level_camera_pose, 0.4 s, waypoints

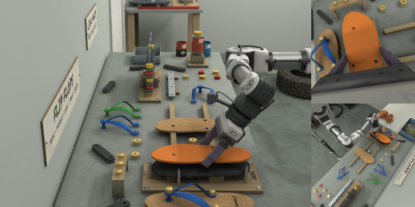R 136 629 1179, -59 80 2, 3 0 100, 96. Camera 711, 0 38 93, 100 0 0
R534657545441580502503500600096

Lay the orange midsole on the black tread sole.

R534662545441580502503500600093
